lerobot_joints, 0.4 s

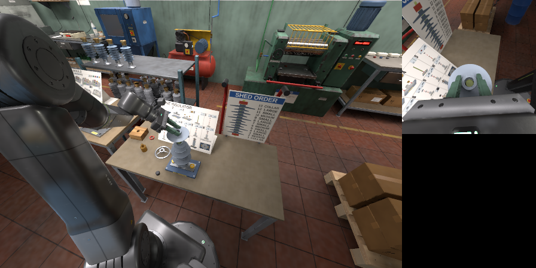R joints 48 27 100 -47 71 -55, 184 -435 323, -61 -36 -71, -51 86 0, 35. Torso joints 459. Base. Head -62 45. Camera -132 -74 763, 33 -63 -71, -89 -46 0
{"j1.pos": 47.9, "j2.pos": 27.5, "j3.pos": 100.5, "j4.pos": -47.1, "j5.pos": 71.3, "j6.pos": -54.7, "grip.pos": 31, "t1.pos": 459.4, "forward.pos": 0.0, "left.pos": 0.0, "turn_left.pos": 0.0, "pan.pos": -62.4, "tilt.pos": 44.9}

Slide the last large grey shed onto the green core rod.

{"j1.pos": 48.2, "j2.pos": 28.6, "j3.pos": 101.8, "j4.pos": -47.7, "j5.pos": 69.1, "j6.pos": -52.7, "grip.pos": 23, "t1.pos": 459.4, "forward.pos": 0.0, "left.pos": 0.0, "turn_left.pos": 0.0, "pan.pos": -62.3, "tilt.pos": 44.9}
